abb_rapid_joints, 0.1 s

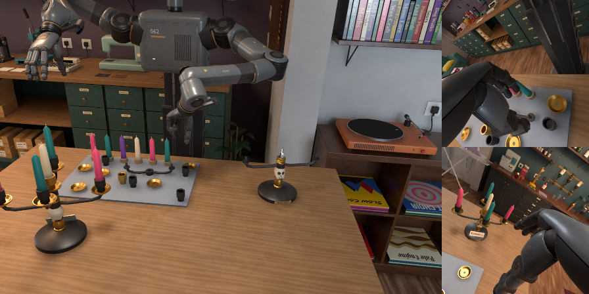R joints 49 118 -47 139 73 -41 66, 522 -299 1254, 15 13 -98, 99 -8 14, 96, tips 17 -13 122, 29 106 123, 6 107 125, -18 107 121. L joints 52 57 -57 109 111 -82 -80, 441 103 1028, -1 -1 -100, 72 70 -1, 51, tips 17 -13 124, 27 -80 125, 6 -80 124, -13 -40 67. Torso joints 797. Camera 1568 350 1557, -89 -8 -44, -11 99 3
T_ROB_R: MoveAbsJ [48.8,118.1,-46.8,139.0,72.6,-41.2,66.3], vmax, fine, tool0;
T_ROB_R: g_MoveTo 96.0;
T_ROB_R: Set_thumb [16.9,-12.7,121.9];
T_ROB_R: Set_index [29.1,106.0,123.5];
T_ROB_R: Set_middle [5.6,107.0,124.6];
T_ROB_R: Set_ring [-18.0,106.8,121.1];
T_ROB_L: MoveAbsJ [52.4,56.7,-57.4,108.6,110.8,-81.5,-79.9], vmax, fine, tool0;
T_ROB_L: g_MoveTo 51.0;
T_ROB_L: Set_thumb [16.6,-12.8,123.7];
T_ROB_L: Set_index [26.6,-80.5,124.7];
T_ROB_L: Set_middle [5.6,-80.3,124.1];
T_ROB_L: Set_ring [-13.1,-40.1,66.6];
Set_torso [797.3];

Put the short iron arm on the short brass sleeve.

T_ROB_R: MoveAbsJ [48.8,118.2,-46.8,139.0,72.7,-41.1,66.2], vmax, fine, tool0;
T_ROB_L: MoveAbsJ [56.8,46.6,-61.7,102.2,108.5,-84.4,-83.6], vmax, fine, tool0;
T_ROB_L: g_MoveTo 51.4;
T_ROB_L: Set_thumb [16.8,-12.6,123.6];
T_ROB_L: Set_index [26.3,-80.7,124.7];
T_ROB_L: Set_middle [5.6,-80.3,124.0];
T_ROB_L: Set_ring [-13.3,-40.1,66.1];
